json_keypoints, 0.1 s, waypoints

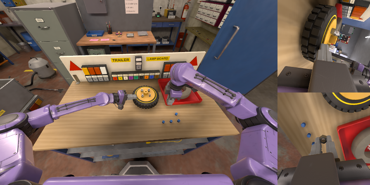R 454 -190 123, 0 0 -100, 100 -8 0, 16. L 540 23 67, 37 -85 -36, 14 -33 93, 0. Base. Head -1 48. Camera 126 -1 570, 67 -1 -74, -1 -100 0
{"right": {"points": [454.8, -190.0, 243.4, 436.5, -188.7, 123.4, 472.4, -191.7, 123.3]}, "left": {"points": [495.6, 125.7, 110.3, 541.7, 19.8, 76.1, 538.8, 26.5, 57.5]}, "base": [0.0, 0.0, 0.000], "head": [-0.014, 0.839]}

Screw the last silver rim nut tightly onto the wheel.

{"right": {"points": [511.3, -134.3, 249.0, 502.8, -140.4, 129.1, 519.5, -128.8, 129.0]}, "left": {"points": [497.4, 125.2, 106.4, 543.4, 19.9, 70.4, 540.3, 26.8, 51.8]}, "base": [-0.1, 0.0, 0.000], "head": [-0.017, 0.833]}
